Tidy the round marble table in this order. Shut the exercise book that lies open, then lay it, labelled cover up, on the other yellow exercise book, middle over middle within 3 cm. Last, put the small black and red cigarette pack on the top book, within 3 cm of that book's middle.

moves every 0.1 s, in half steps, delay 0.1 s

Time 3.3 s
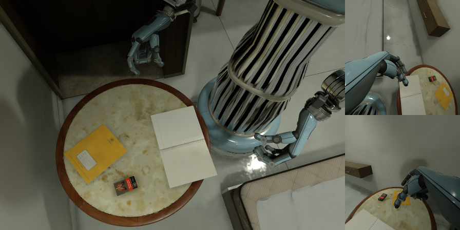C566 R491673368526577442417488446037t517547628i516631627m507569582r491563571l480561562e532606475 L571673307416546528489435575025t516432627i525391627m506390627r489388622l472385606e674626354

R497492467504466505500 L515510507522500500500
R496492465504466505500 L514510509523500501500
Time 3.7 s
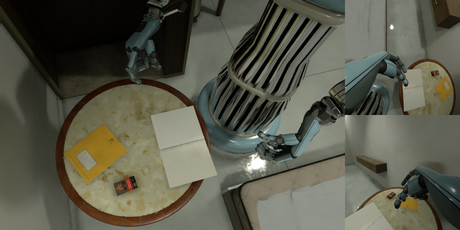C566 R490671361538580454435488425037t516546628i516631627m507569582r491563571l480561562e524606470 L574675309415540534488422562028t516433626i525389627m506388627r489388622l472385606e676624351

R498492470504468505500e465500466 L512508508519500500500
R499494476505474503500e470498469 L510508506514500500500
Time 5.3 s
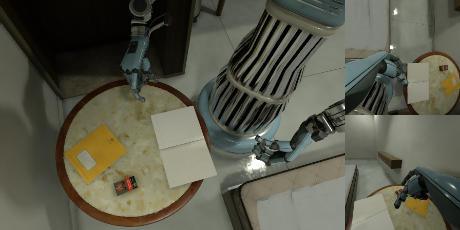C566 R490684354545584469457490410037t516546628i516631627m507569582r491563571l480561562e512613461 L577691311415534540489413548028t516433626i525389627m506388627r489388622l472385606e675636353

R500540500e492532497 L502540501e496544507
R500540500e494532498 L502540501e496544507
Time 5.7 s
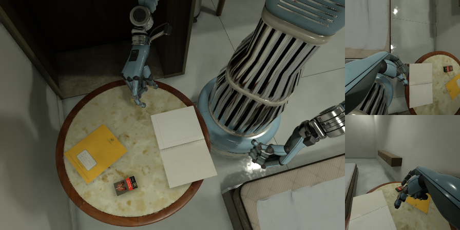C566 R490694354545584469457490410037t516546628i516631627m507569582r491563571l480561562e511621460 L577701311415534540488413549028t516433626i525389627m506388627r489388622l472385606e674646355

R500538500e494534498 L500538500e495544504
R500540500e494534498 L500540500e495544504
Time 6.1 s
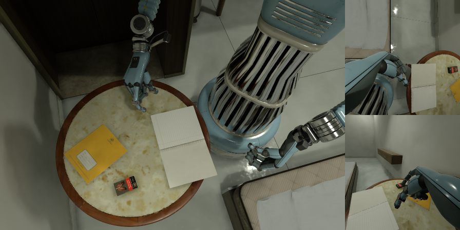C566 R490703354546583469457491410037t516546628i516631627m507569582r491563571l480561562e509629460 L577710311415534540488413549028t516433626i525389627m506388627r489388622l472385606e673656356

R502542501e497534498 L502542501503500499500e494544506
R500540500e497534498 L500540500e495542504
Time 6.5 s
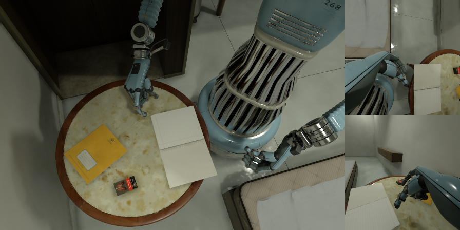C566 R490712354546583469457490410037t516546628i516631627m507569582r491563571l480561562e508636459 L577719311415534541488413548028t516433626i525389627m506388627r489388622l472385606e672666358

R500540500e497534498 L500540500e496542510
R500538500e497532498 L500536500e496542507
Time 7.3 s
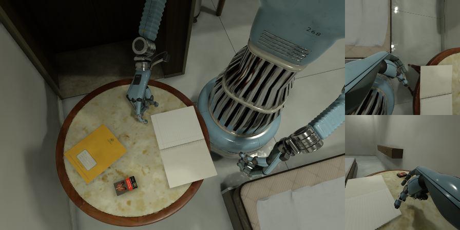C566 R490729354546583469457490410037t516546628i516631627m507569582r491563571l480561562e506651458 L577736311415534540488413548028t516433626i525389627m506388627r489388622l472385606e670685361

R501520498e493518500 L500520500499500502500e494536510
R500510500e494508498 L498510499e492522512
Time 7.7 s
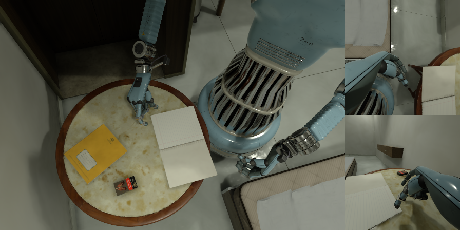C566 R490732354545584469457490410037t516546628i516631627m507569582r491563571l480561562e505655458 L577740311415533540489413548028t516433626i525389627m506388627r489388622l472385606e668692363

Le501498503
hold
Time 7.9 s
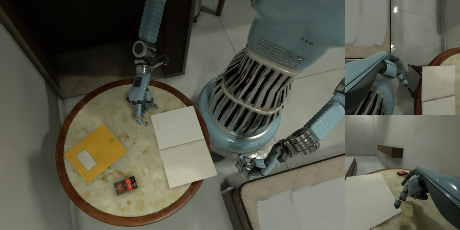C566 R490732354545584469457490410037t516546628i516631627m507569582r491563571l480561562e504655458 L577740311415533540489413548028t516433626i525389627m506388627r489388622l472385606e667692363

hold
R498500489502492501500 L502506501506498499500
R495500478503482502500 L504512505512498500500
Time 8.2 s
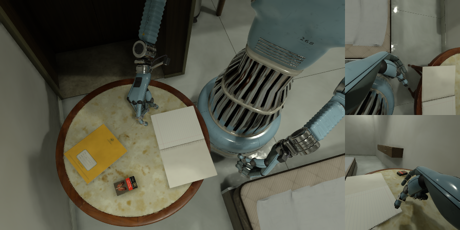C566 R490732354545584469457490410037t516546628i516631627m507569582r491563571l480561562e505655458 L577740311415533540489413548028t516433626i525389627m506388627r489388622l472385606e667692364

R492498469505472503500 L505518508516500501500
R491498466504468505500 L509522508521500501500
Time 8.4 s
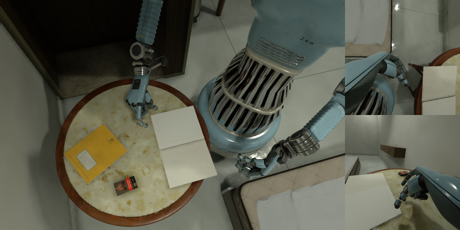C566 R490733352546584473463490408037t516546628i516631627m507569582r491563571l480561562e500654454 L577741312414532541488411544028t516433626i525389627m506388627r489388622l472385606e667692363

R490496463504466505500 L507522507523498501500
R490496463507466504500 L506522509522498500500
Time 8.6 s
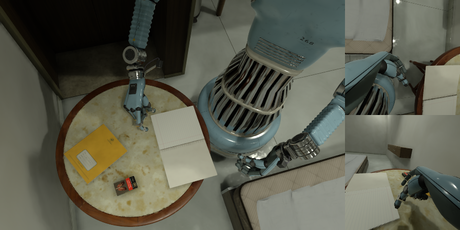C566 R489732348548585480475491404037t516546628i516631627m507569582r491563571l480561562e494652447 L578743313414528543489408537028t516433626i525389627m506388627r489388622l472385606e667692361

R490496463507466504500 L506524509522500500500
R491498461506466506500 L506528509523500501500
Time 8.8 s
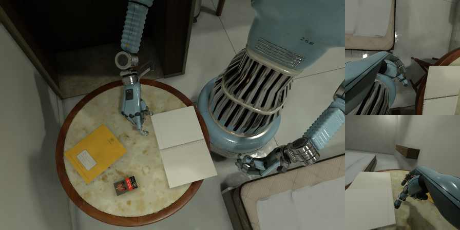C566 R488732344549587488488493401037t516546628i516631627m507569582r491563571l480561562e489650440 L579745314414524545488405529028t516433626i525389627m506388627r489388622l472385606e666692360

R493502462506466506500 L505534508522500500500
R496510465507468504500 L503542507521498501500
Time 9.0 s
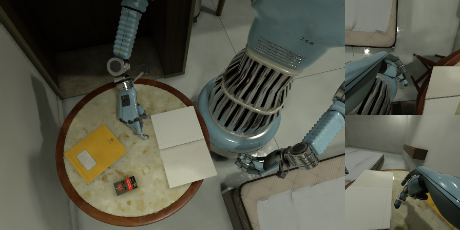C566 R487732340548588496502495400037t516546628i516631627m507569582r491563571l480561562e486649432 L579748315414520547489403520028t516433626i525389627m506388627r489388622l472385606e665693358

R504530474505472503500 L498548503516498501500
R512548484505476503500 L493550500510500499500
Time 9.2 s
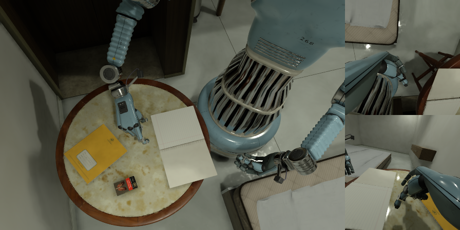C566 R487733337547588505515497401037t516546628i516631627m507569582r491563571l480561562e484651423 L580753315413515548489401512028t516433626i525389627m506388627r489388622l472385606e663693356

R513550494502486504500 L493544500506500499500
R512540500501494503500 L496534500503500499500
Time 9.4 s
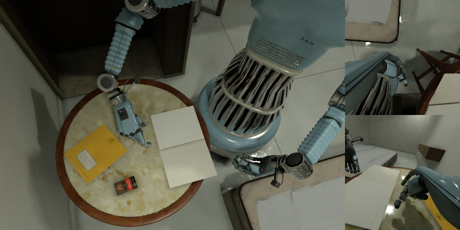C566 R488738335545589511524499403037t516546628i516631627m507569582r491563571l480561562e485655416 L579758315413513548489401508028t516433626i525389627m506388627r489388622l472385606e661694354

R508522503 L498518499
R503508499
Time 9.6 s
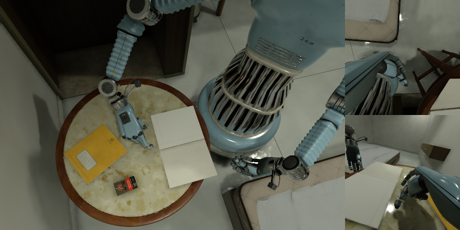C566 R489743335544589512527500404037t516546628i516631627m507569582r491563571l480561562e486658413 L578762315413512548490401506028t516433626i525389627m506388627r489388622l472385606e659694353

L500500500
hold
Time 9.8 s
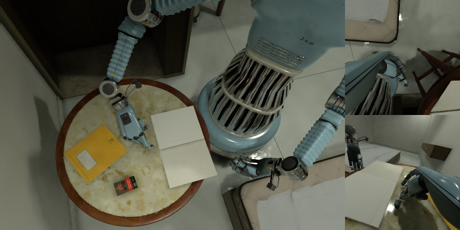C566 R489744335544589512527500404037t516546628i516631627m507569582r491563571l480561562e487659413 L578763315413512548489401506028t516433626i525389627m506388627r489388622l472385606e658694353

hold
R502502504
R503506507500498500500
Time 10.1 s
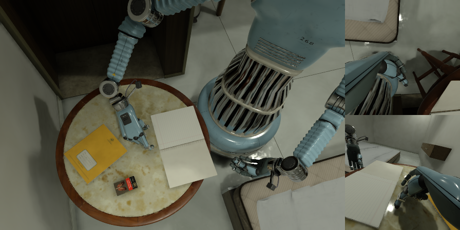C566 R489744335544589512527500404037t516546628i516631627m507569582r491563571l480561562e487659413 L578763315413513548489401506028t516433626i525389627m506388627r489388622l472385606e658694353

R503508507
R502508504
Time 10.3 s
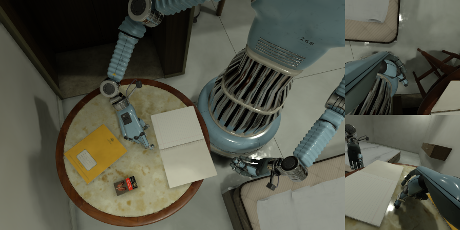C566 R490745336544589512527500404037t516546628i516631627m507569582r491563571l480561562e487659413 L578763315413513548489401506028t516433626i525389627m506388627r489388622l472385606e658694353

R502510504
R502510501
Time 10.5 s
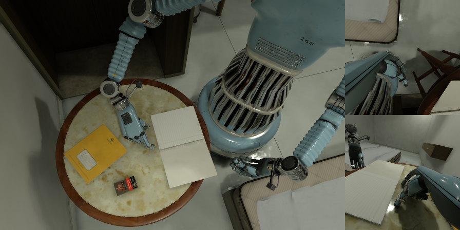C566 R490746337544589512528500404037t516546628i516631627m507569582r491563571l480561562e487660413 L578763315413513548489401506028t516433626i525389627m506388627r489388622l472385606e658694353

R500512500
R500500500
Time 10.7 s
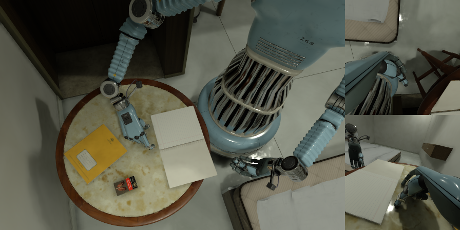C566 R490746337544589512528499404037t516546628i517631627m507569582r491563571l480561562e488660413 L578763315413513548489401507028t516433626i525389627m506388627r489388622l472385606e658694353

R501498503i499501501
Ri499501501
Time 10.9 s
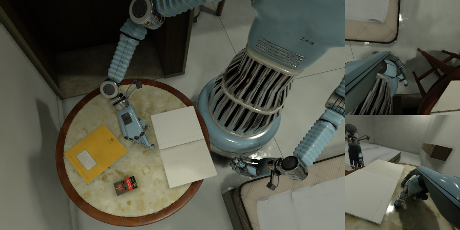C566 R490746337544589512528499404037t516546628i517631627m507569582r491563571l480561562e488660413 L578763315413513548489401506028t516433626i525389627m506388627r489388622l472385606e658694353

hold
hold
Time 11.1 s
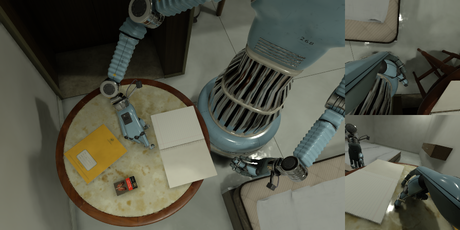C566 R490746337544589512528500404037t516546628i516631627m507569582r491563571l480561562e487660413 L578763315413513548489401506028t516433626i525389627m506388627r489388622l472385606e658694353

hold
R516500505
R532500509
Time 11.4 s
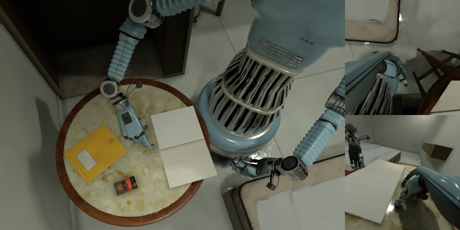C566 R490746337544589512528500404037t516546628i516631628m507569582r491563571l480561562e487660413 L578763315413513548489401506028t516433626i525389627m506388627r489388622l472385606e658694353

R544500513
R551500516
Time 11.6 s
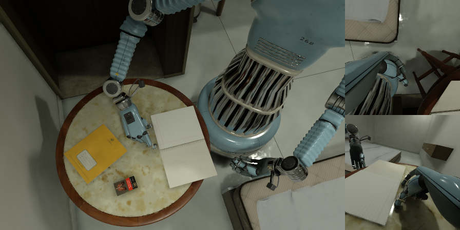C566 R493746337544589512528500404038t516546628i516632628m507569582r491563571l480561562e487659416 L578763315413513548489401506028t516433626i525389627m506388627r489388622l472385606e658694353

R558502518
R556502517i500499500
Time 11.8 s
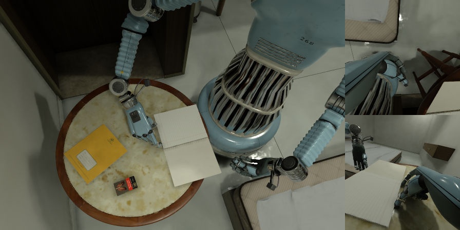C566 R499746339544589512528500404038t516546628i516632628m507569582r491563571l480561562e487658419 L578763315413513548489401506028t516433626i525389627m506388627r489388622l472385606e658694353

R548502514
R536500511i500499499
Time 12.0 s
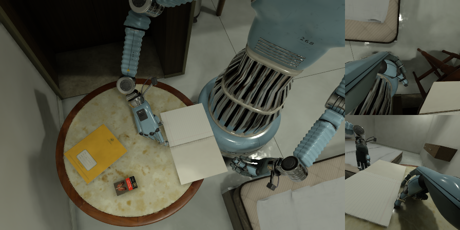C566 R505746341543589512527500404038t516546628i516632628m507569582r491563571l480561562e487657423 L578763315413513548489401506028t516433626i525389627m506388627r489388622l472385606e658694353

R520500506
hold
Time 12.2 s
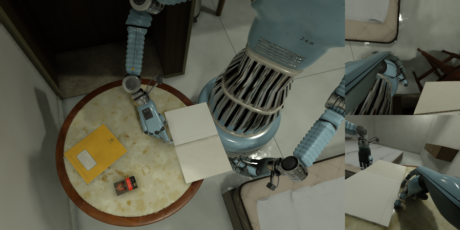C566 R509746342543589512527500404037t516546628i516631627m507569582r491563571l480561562e487657425 L578763315413513548489401506028t516433626i525389627m506388627r489388622l472385606e658694353

hold
R489476495i500500501 L482496498
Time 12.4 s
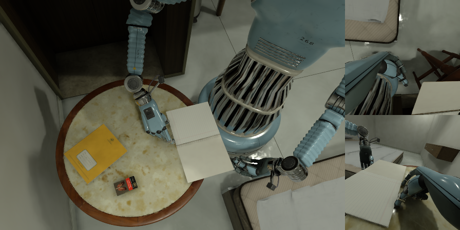C566 R510746342544589512528500404037t516546628i516631627m507569582r491563571l480561562e487657425 L578763315413513548489401506028t516433626i525389627m506388627r489388622l472385606e658694353

R475450491t500501500 L463492495
R457436482498500506500 L449484494500498500500
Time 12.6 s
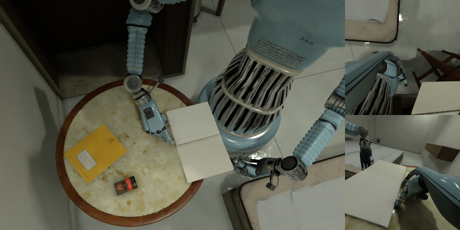C566 R509744342544589513528500404037t516546628i516631627m507569582r491563571l480561562e487655425 L577763315413512548489401506028t516433626i525389627m506388627r489388622l472385606e657695352

R444432472498498511500 L444476495
R435434461496498514500 L461458499
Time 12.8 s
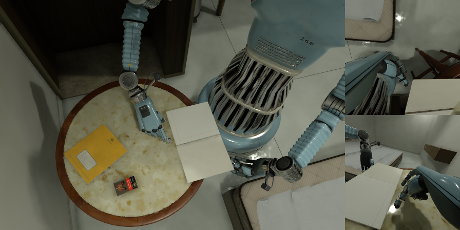C566 R504737340542590512528500404037t516547628i516631628m507569582r491563571l480561562e484650425 L571761314413512548489401506028t516433626i525389627m506388627r489388622l472385606e654695351

R430442453494498517500 L481440504
R428444452493498519500 L492434512
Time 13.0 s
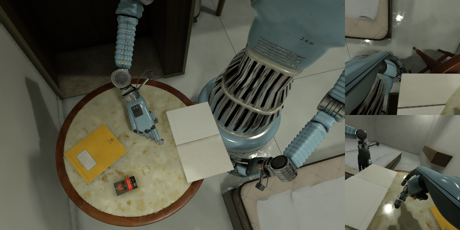C566 R497730336537592511528500404037t516547628i516631628m507569582r491563571l480561562e481645423 L566757314413513547489401506028t516433626i525389627m506388627r489388622l472385606e652695350

R428446452493498519500 L494434517502500501500
R428448452493498519500 L493438526
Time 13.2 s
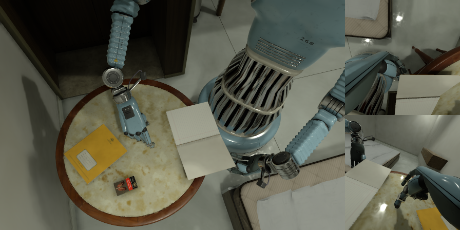C566 R488724330530595509529500404037t516547628i516631628m507569582r491563571l480561562e480641420 L565749315413513547489401507028t516433626i525389627m506388627r489388622l472385606e653695351

R430448453493498519500 L490442534
R430448453494500520500 L488446542
